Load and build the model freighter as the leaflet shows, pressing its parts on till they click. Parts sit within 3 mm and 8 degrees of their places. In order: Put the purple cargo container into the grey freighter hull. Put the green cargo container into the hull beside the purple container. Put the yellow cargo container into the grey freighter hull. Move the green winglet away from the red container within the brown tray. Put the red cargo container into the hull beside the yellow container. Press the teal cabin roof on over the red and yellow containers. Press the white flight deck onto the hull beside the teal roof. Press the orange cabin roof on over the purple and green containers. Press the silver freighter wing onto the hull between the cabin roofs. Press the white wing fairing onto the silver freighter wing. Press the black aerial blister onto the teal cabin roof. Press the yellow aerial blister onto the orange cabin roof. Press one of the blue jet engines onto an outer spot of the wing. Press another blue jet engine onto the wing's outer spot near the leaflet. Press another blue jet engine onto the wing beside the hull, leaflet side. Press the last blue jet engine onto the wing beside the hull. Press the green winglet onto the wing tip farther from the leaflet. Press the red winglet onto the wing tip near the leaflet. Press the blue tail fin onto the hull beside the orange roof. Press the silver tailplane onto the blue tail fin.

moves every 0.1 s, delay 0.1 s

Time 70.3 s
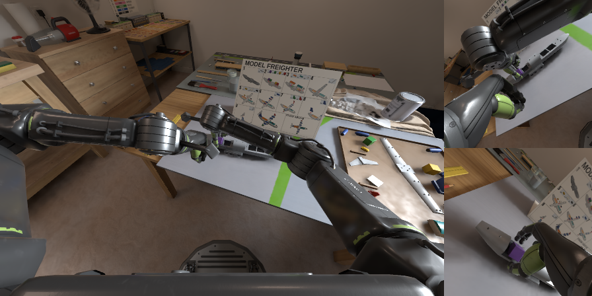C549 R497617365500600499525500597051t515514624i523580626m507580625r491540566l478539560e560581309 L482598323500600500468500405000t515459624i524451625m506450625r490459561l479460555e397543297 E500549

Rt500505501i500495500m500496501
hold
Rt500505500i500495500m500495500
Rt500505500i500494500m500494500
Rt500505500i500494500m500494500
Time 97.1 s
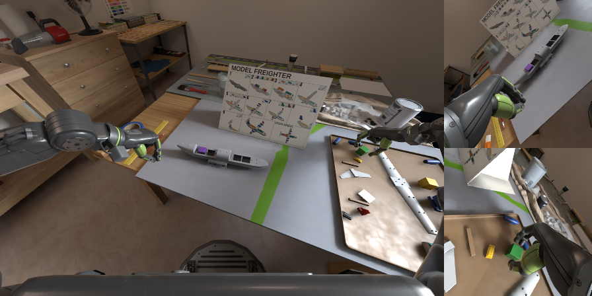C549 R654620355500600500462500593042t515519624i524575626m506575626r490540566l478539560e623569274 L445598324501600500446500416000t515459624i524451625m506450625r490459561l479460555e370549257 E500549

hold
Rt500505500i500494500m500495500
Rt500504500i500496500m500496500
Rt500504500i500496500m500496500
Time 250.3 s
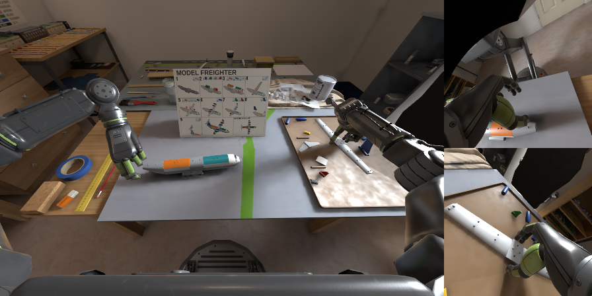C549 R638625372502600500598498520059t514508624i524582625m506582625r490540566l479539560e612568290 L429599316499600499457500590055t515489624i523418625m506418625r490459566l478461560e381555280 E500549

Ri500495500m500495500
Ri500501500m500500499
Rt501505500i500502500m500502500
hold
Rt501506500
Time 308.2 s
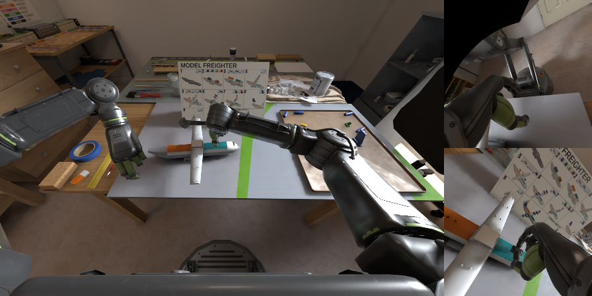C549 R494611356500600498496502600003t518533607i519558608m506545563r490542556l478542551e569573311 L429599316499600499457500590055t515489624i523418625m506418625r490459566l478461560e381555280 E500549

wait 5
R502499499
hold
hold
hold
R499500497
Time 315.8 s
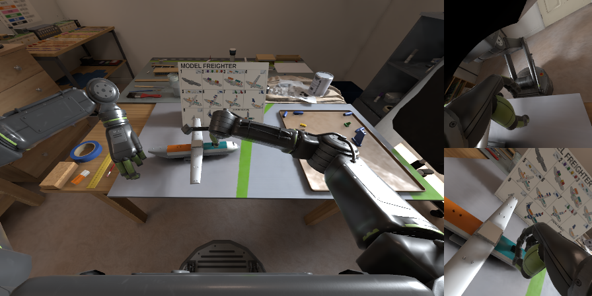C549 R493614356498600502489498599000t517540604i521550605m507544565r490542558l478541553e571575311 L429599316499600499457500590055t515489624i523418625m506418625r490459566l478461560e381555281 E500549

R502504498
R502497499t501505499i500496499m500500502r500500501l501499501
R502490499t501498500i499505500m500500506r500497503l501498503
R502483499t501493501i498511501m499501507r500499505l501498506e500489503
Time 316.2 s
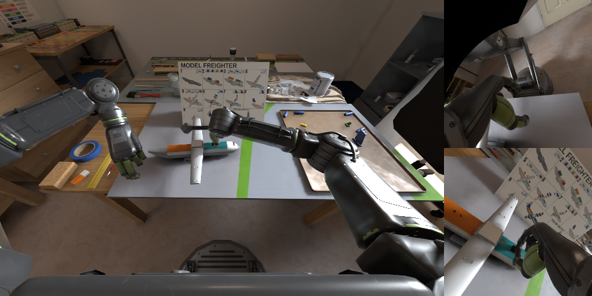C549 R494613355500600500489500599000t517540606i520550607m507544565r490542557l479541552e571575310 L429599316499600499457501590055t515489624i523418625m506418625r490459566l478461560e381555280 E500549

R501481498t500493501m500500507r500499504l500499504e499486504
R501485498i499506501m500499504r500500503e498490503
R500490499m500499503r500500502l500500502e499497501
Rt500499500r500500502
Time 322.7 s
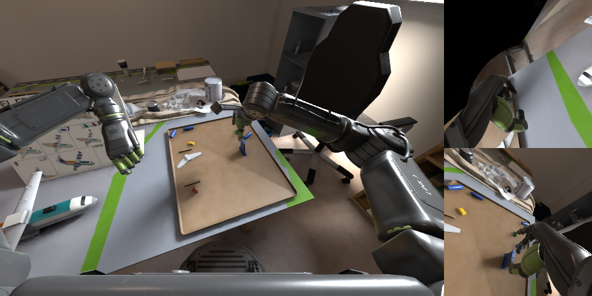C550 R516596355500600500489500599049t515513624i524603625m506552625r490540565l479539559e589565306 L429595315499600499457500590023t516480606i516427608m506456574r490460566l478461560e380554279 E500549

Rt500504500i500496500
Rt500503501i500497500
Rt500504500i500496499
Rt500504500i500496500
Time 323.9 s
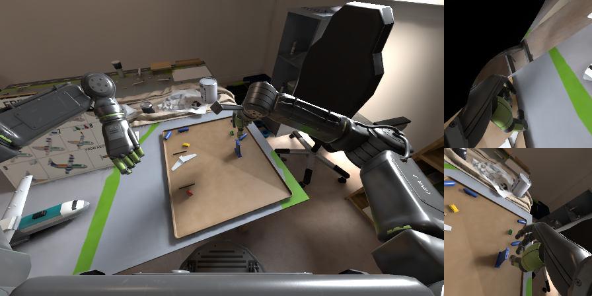C549 R516596355500600500489500599023t515530624i524585625m506550625r490540566l478539559e590566306 L429595316499600499457500590023t516480606i516427608m506456574r490460566l478461560e381554280 E500549

Rt500504500i500495500 L506499507500496500500
Rt500504500i500495500 L511499516500491500500
Rt499504500i500495500 L518499528501485500500
Rt499504500i500495500 L524499538501480500500
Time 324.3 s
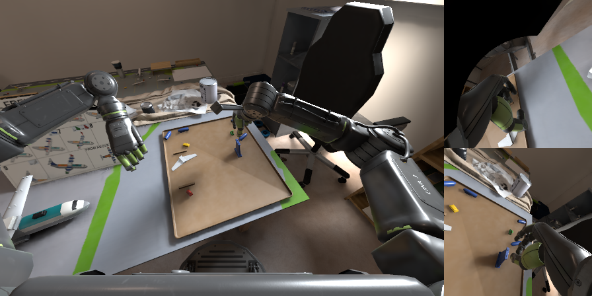C549 R516596355500600500489500599015t516534624i524578625m506550625r490540566l478539559e590566306 L432596319499600499451501587023t516480606i516427608m506456574r490460566l478461560e383554282 E500549

Rt500504500i500495500 L528498546501475500500
Rt500504500i500495500 L530498551501473500500e526496526
Rt500504500i500495500 L531498552501472500500
Rt500504500i500495500 L531499552501472500500
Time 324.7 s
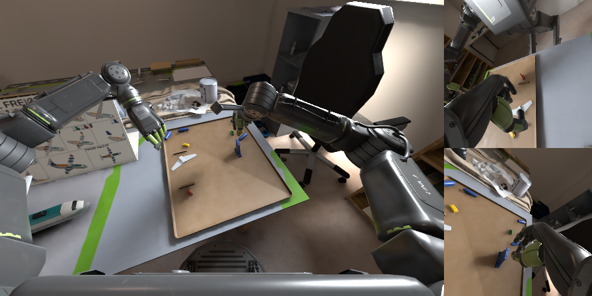C549 R516596355500600500489500599007t515539624i524572625m506550625r490540566l478539559e590566306 L443596339500600499424501565023t516480606i516427608m506456574r490460566l478461560e393554293 E500549

Ri500495500 L529505548502474500500
Ri500495500 L526512542502477500500
Ri500495500 L519522531501483500500
Ri500495500 L512529519501489500500e515511508
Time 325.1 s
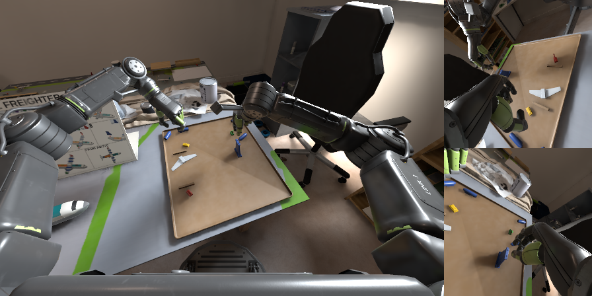C549 R516596355500600500489500599002t515541625i524566625m506551626r490540566l478539559e590565306 L455598360500600499405500531023t516480606i516427608m506456574r490460566l478461560e405555303 E500549

Ri500495500 L506531509e508511503
Ri500495500 L502528502502498500500
Ri500495500 L501524499
Ri500494500 L500519499
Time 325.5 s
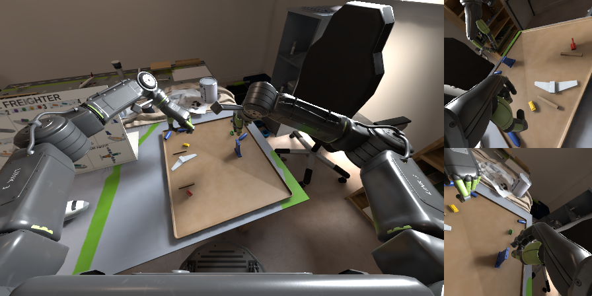C549 R516596355500600500489500599000t515541625i524559626m506551626r490540566l478539559e590565306 L458611365500600499402500521023t516480606i516427608m506456574r490460566l478461560e410560305 E500549

Ri500494500 L500510499
hold
Rt501508497i499497498m500496498r500500499l501501499
Rt501515495i498495498m499493497r500500497l501501498
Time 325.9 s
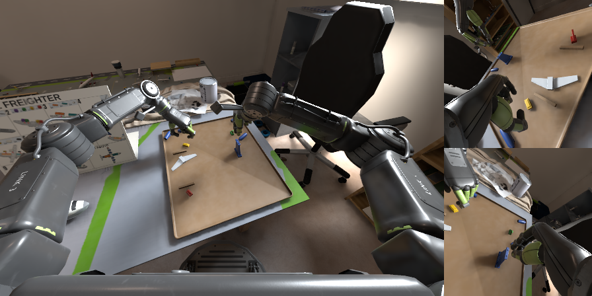C549 R516595355500600500489500599000t515541625i524553626m506551626r490540566l478539559e590565306 L458617365500600500402500520023t516480606i516427608m506456574r490460566l478461560e410563304 E500549

Rt500507498i499499499m500497499l501501497
Rt500504499i500500499r500500497
Rr500500497l500500498
Rl500500498
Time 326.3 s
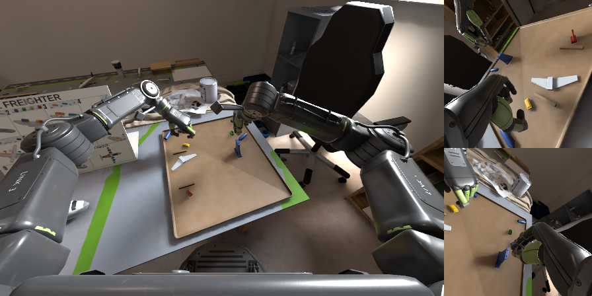C549 R516595355500600500489500599000t515543625i523553625m507551626r491540563l479540557e590565306 L458617365500600500402500520023t516480606i516427608m506456574r490460566l478461560e410563304 E500549

Rr499501498 L501500499
Ri500498500 L501507499
Rt500504498m499498499 L502515498
L502521497500501500500
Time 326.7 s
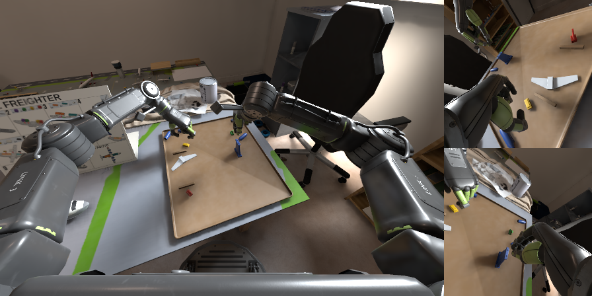C549 R516595355500600500489500599000t516543625i524554625m507551626r490541561l479540555e590565306 L458618366500600500402500520023t516480606i516427608m506456574r490460566l478461560e410563304 E500549

L502523498
L501520499
L501513499
L501506498
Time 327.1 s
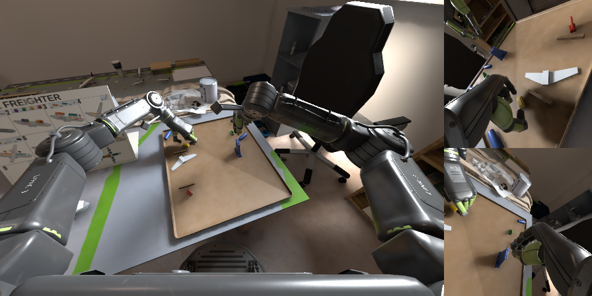C549 R516596355500600500489500599000t516543624i524553625m506551626r490541560l479540555e590565306 L459628365500600500402500521023t516480606i516427608m506456574r490460566l478461560e412568304 E500549

hold
Rm500497499
hold
Lt501495500i501505500
hold
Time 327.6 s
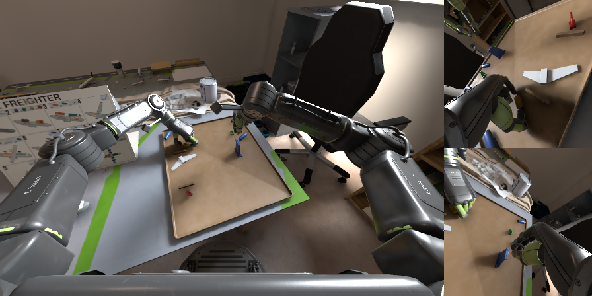C549 R516595355500600500489500599000t516543624i524553625m506551626r490541560l479540555e590565306 L459630365500600500402500521023t516480606i516427608m506456574r490460566l478461560e412569304 E500549

Li501505500
Lt500498500i500505500
L500499499i500505500
Li500501500
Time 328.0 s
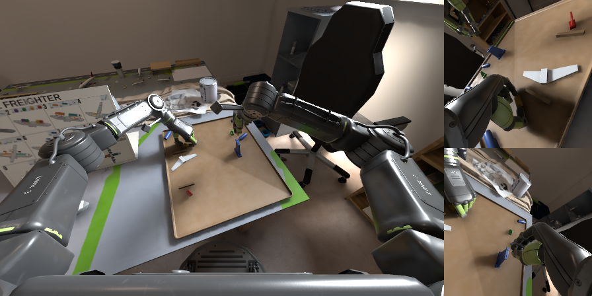C549 R516596355500600500489500599000t516543624i524553625m506550626r490541560l479540555e590565306 L459630365500600500402500521015t517475607i517433608m506456574r490460566l478461560e412569304 E500549

Lt500500499i500501499m500500499r500500499l501500499
Lt500497499i501504498m500500497r500500497l501500497
Lt500495498i501506497
Li501505498m500500497r500500497l501500497
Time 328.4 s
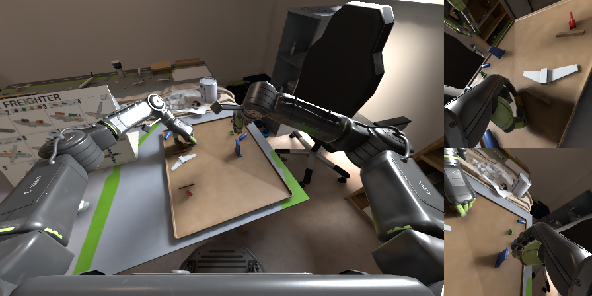C549 R516596355500600500489500599000t516543624i524553625m506550626r490541560l479540555e590565306 L459630365500600500402500521014t517475606i517435607m506456573r490460565l479461559e412569304 E500549

L500496499t501494498i501507498m500500497r500500497
L500492499m500500497r500500497l501500498
L501485499m500500497r500500497l500500498
L501477499t500495498m500500497r500500497l500500498e498487503
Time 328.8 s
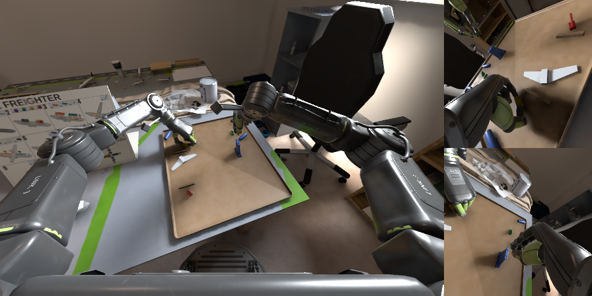C549 R516596355500600500489500599000t516543624i524553625m506550626r490541560l479540555e590565306 L459628365500600500402500521013t518473607i518435608m506456569r490460562l479461556e412569304 E500549

L501467499e497483503
L500457499m500500497r500499497l500499498e495479501
L500452499
L500452499
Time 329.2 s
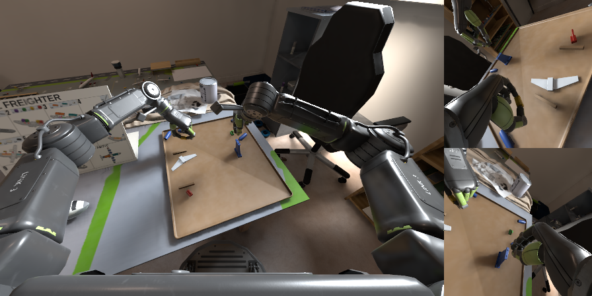C549 R516596355500600500489500599000t516543624i524553625m506550626r490541560l479540555e590565306 L459615365500600500402500521013t518473607i517435608m506456566r490460558l479460553e409562304 E500549

L501458499m500499498r500499499l500499499
L501468499
L501480499
Lr499499499l500499499
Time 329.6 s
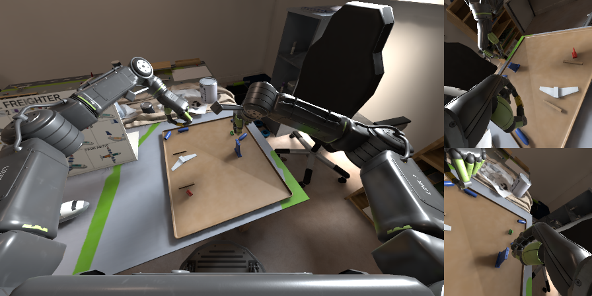C549 R516596355500600500489500599000t516543624i524553625m506550626r490541560l479540555e590565306 L459597365500600500402500521013t518473607i517435608m506455563r490459557l478459551e409554305 E500549

hold
L500499499
hold
hold
B499503502
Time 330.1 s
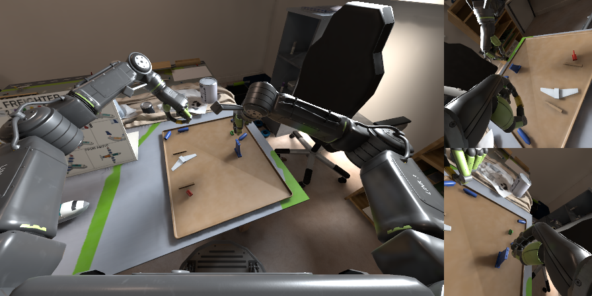C549 R516596355500600500489500599000t516543624i524553625m506550626r490541560l479540555e590565306 L459595365500600500402500521013t518473607i517435608m506455563r490458556l478458551e409553305 E500549

B498511508
B495523517
L496499498500500499500 B492535526
B489545534
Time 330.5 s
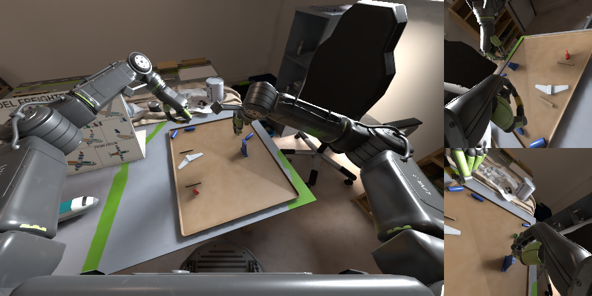C550 R515596354499600500489500599000t516543624i524553625m506550626r490541560l479540555e591565305 L458595365499600500402499521013t518473607i517435608m506455563r490458556l478458551e410553306 E500549

B487552540
B486557543
B486559545
L501499499 B485559545
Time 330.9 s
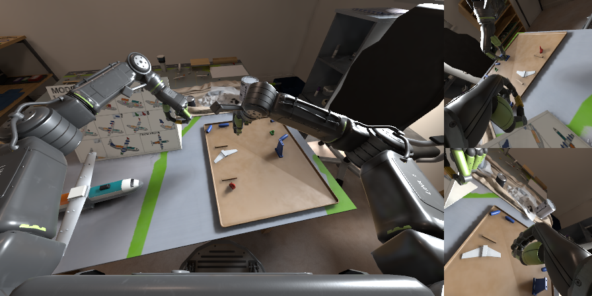C550 R516596354500600500489500599000t516543624i524553625m506550626r490541560l479540555e595565305 L459595365500600500402500521013t518473607i517435608m506455563r490458556l478458551e413553307 E500549

B486557543
B487552539
B489545534
B492535527
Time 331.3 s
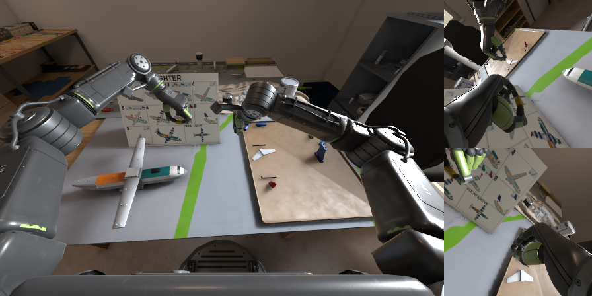C549 R516596355500600500489500599000t516543624i524553625m506550626r490541560l479540555e595565305 L459596365501600500402501521013t518473607i517435608m506455563r490458556l478458551e414553306 E500549

B495524519
B497512509
hold
hold
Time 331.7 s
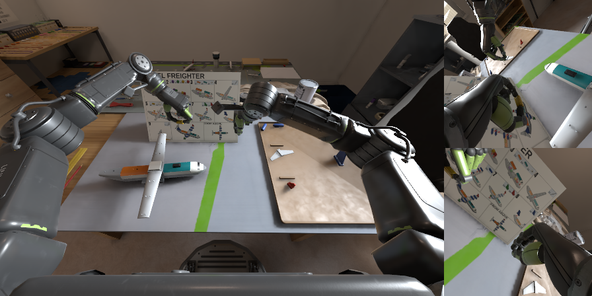C549 R517596355500600500489500599000t516543624i524553625m506550626r490541560l479540555e592566306 L460596365501600500402501521013t518473607i517435608m506455563r490458556l478458551e411553305 E500549

hold
hold
hold
Lt499495497r500499500
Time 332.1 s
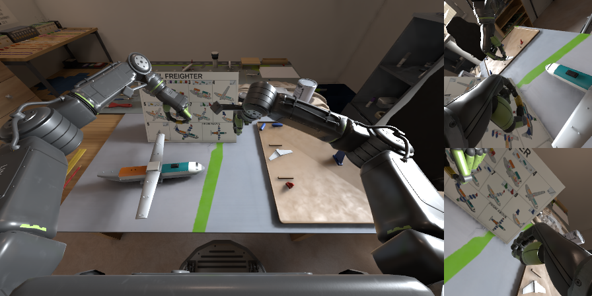C549 R516596355500600500489500599000t516543624i524553625m506550626r490541560l479540555e590565306 L459595365500600500402500521013t518473607i517435608m506455563r490458556l478458551e409553305 E500549

hold
hold
R493499495500498500500 L494499491500498500500
R483499490500496500500t500502500i499500500m500500499r500500502l500500501 L485499482500496500500
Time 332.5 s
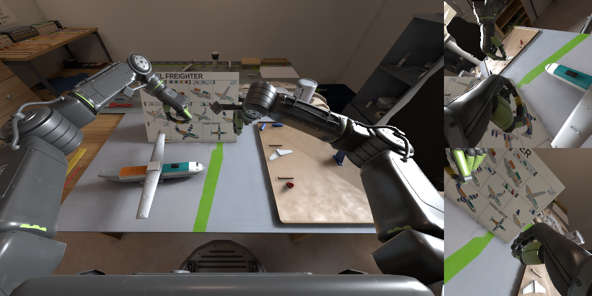C549 R516596355500600500489500599000t516543624i524553625m506550626r490541560l479540555e590565306 L459595365500600500402500521013t517473607i517435608m506455563r490457556l478458551e409553305 E500549

R471499484500494500500t500497500i500502500m500504499r500500503l500500503 L473498472500494500500
R462499479500492500500t500494500i500503500m500506499r500501504l500499504 L466498464499493500500
R454499475500490500500i500503500m500505500r500500502l500499504 L460499457499491499500
R450499473500489500500r500500502l500500502 L458499454499490499500e453499448
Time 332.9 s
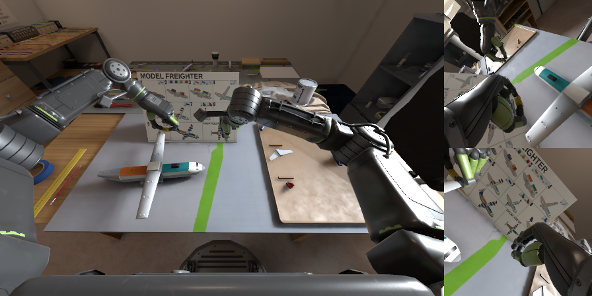C549 R502596347500600500478500598001t515539624i524555625m506555625r490541564l478539558e583566309 L446595352500600500401500511013t517473607i517435608m506455563r490457556l478458551e393555294 E500549

R449498473500488500500e461497510 L457499453499490500500e459496445
R449498473500488500500r500499501e460496508 L458500454499491500500
R450499473500489500500r500499501l501500500e460497506 L463509459499492500500
R454501475500490501500 L470518466499493500500
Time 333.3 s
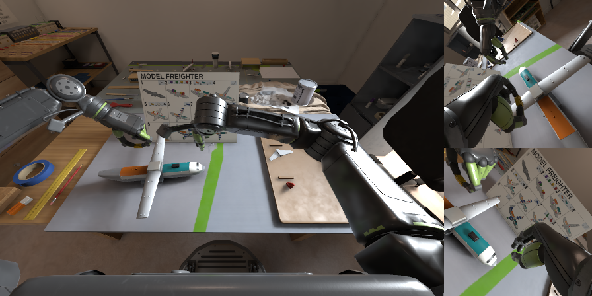C549 R479596335501600500461500592005t515537624i523557625m506557625r490540566l478539560e566566313 L428596332500600500400500497013t517473607i517435608m506455563r490457556l478458551e375554270 E500549

R466511481500492501500 L482526479499495500500
R480520488500495501500 L492529490
R492522495 L498526497
R499518498 L500520499
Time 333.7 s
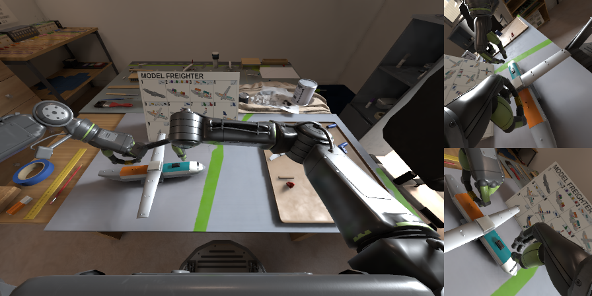C549 R466602329500600500452500588005t515537624i523557625m506557625r490540566l479539560e554568314 L421608324501600499400500491013t517473607i517435608m506455563r490457556l478458551e371555256 E500549

R501509499 L501510499
L501502499
hold
R501499499
hold
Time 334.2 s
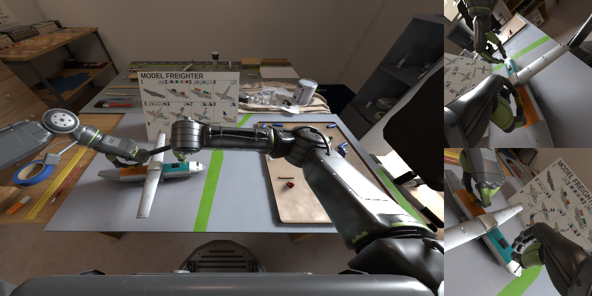C549 R466605328500600500452500588005t515537624i523557625m506557625r490540566l479539560e554571313 L421612324501600499400500491013t517473607i517435608m506455563r490457556l478458551e370556256 E500549

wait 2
L500501497500500501500
L499504496
L499503496
L500500498
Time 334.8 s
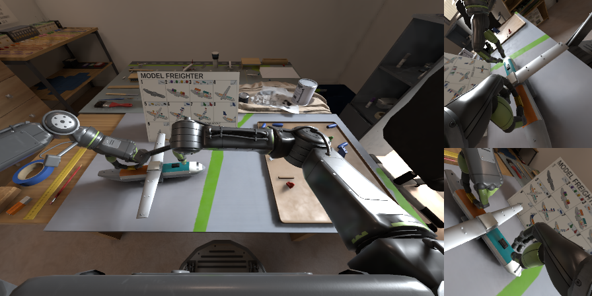C549 R466605328500600500452500588005t515537624i523557625m506557625r490540566l479539560e554571313 L420613323500600498400500491013t517473607i517435608m506455563r490457556l478458551e370556256 E500549

hold
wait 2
R501503499 L502499500
R501507498 L502500500500499501500
R501509499 L502501500
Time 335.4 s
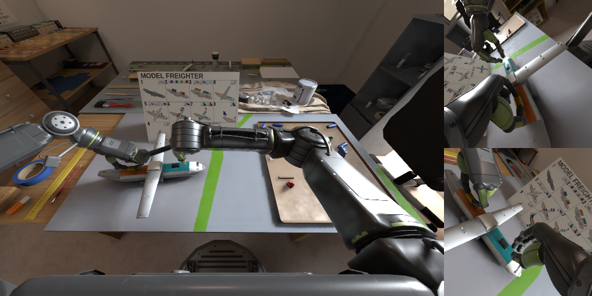C549 R466606328500600500452500588005t515537624i523557625m506557625r490540566l479539560e554571313 L420613323500600498400500491013t517473607i517435608m506455563r490457556l478458551e370556256 E500549

R501509499 L502502500
R501509499 L502502501
R501508499 L502501501
R501504499 L502501500
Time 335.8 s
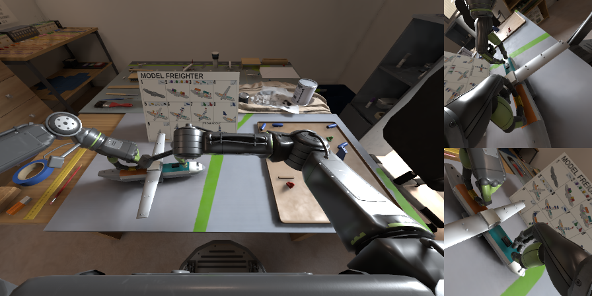C549 R466611328500600500452500588005t515537624i523557625m506557625r490540566l479539560e554574312 L421615324499600498401499490013t517473607i517435608m506455563r490457556l478458551e371557256 E500549

R501502499 L502501500
L502501500
Ri501501501 L502502500
L501502499
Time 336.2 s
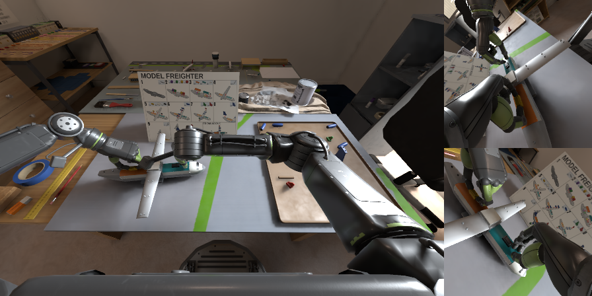C549 R466611329500600500452499588004t515537624i523556625m506556625r490540566l479539560e554574312 L421615324499600498401499490013t517473607i517435608m506455563r490457556l478458551e371557257 E500549

Rt499500501
Rt499500500
Ri501503501
Rt499500500
L501500499
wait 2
Rt499500500i501504501 Lt499495498i501508496
hold
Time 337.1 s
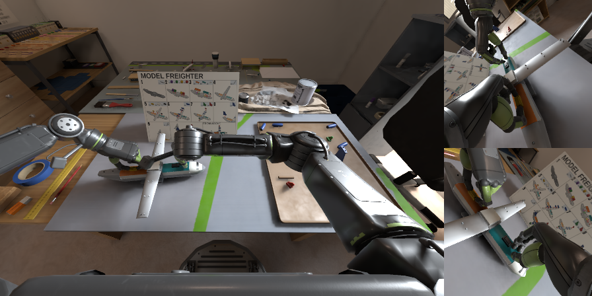C549 R466611329499600500452499588004t515537625i524555625m506557625r490540566l479539560e554574312 L421616324499600499401499490013t517473607i517435608m506455563r490457556l478458551e371557257 E500549

hold
Lt500498499i501504498
Lt501500500i500500501
Lt500502500i500498500
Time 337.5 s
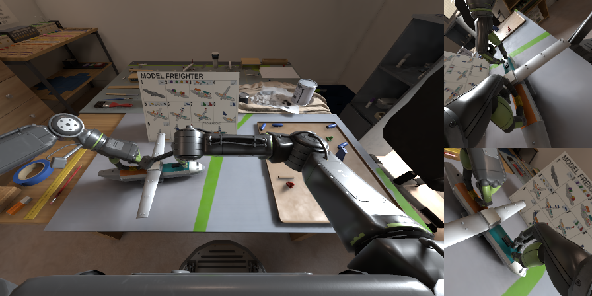C549 R466611329499600500452500588004t515537625i524556625m506557625r490540566l479539560e554574312 L421616324499600499401499490013t517473607i517435608m506455563r490457556l478458551e371557257 E500549

Rt499499500i500504501 Lt499505500i499496500
Lt499506501i499493499m500501503r500501502l500501501
R501502499i501505501 Lt499504500i499495500m500501506r500503503l501503503
Lt500501500i500498500m500500506r500502506l500501504
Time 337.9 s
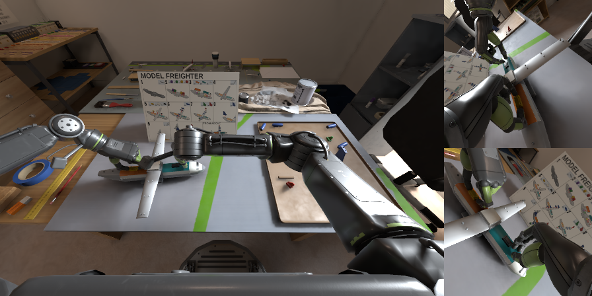C549 R465611329499600500452500588004t515537624i523556625m506557625r490540566l479539560e554574312 L421616324499600498401499490020t516478607i517430608m506456563r490457556l478458551e371557257 E500549

Lt500499499m500500506r500501504l501502504
Rt499499500 L500497500m500500505l501501505
L500493500501500500500m500500504r500500502
L500490499r500500502l500499503
